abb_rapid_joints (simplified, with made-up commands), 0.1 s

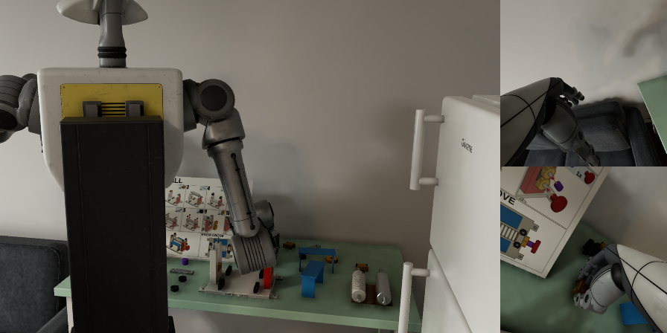R joints -21 13 4 110 -4 -58 33, 383 -470 20, 0 0 -100, 84 -55 0, 22, tips 15 31 134, 25 70 135, 7 70 135, -11 69 132. L joints 41 45 -27 124 38 -102 53, 629 242 400, 0 0 -100, -100 0 0, 104, tips 9 10 133, 25 -112 135, 7 -113 135, -11 -113 131. Torso joints 923. Base. Camera -1188 -37 707, 95 -23 -21, -23 -97 1
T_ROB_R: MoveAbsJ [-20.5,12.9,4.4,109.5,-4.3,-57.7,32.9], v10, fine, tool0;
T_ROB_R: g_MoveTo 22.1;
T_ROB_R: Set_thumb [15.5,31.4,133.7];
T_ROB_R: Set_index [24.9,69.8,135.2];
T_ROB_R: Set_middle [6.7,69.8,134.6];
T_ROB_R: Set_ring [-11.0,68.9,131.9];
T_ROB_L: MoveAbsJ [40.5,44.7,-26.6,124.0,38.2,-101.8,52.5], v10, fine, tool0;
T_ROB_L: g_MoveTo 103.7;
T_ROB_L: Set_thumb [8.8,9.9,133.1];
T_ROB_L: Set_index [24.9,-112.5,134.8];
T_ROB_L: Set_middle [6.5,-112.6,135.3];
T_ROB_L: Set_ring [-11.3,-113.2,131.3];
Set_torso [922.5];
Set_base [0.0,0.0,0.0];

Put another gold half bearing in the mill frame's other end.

T_ROB_R: MoveAbsJ [-22.3,15.5,3.9,114.3,-0.8,-60.0,30.7], v200, fine, tool0;
T_ROB_R: g_MoveTo 7.7;
T_ROB_R: Set_thumb [16.5,49.4,128.7];
T_ROB_R: Set_index [23.8,58.7,132.2];
T_ROB_R: Set_middle [6.6,65.5,133.1];
T_ROB_R: Set_ring [-11.0,64.5,130.9];
T_ROB_L: MoveAbsJ [40.5,44.8,-26.6,124.0,38.2,-101.8,52.6], v10, fine, tool0;
Set_base [0.1,-0.1,0.0];
